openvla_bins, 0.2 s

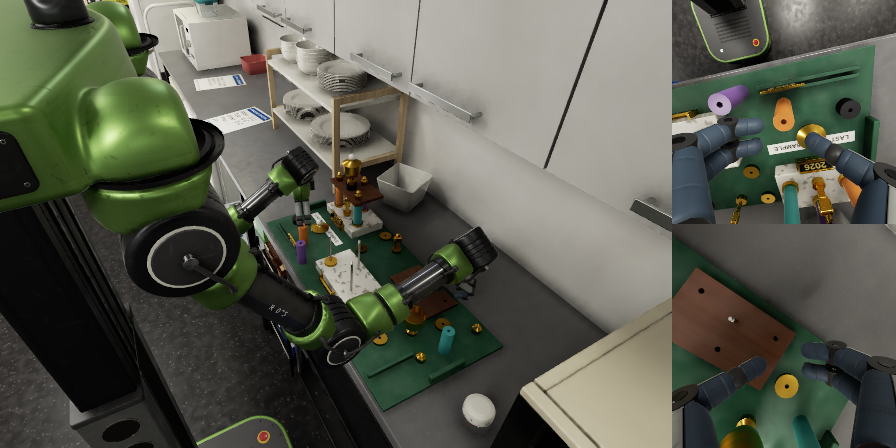R 290 174 1035, 29 58 76, 90 11 -43, 33, tips 0 -26 130, 12 24 131, -12 24 131. L -103 -18 1221, 1 78 62, -18 -61 77, 40, tips 0 29 130, 12 -28 131, -12 -28 131. Base. Camera 1856, -1 -78 -62

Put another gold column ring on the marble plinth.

123 150 116 109 133 177 67 128 128 128 128 128 128 128 128 128 128 128 128 128 128 128 81 128 128 128 128 128 128 128 128 128 128 128 128
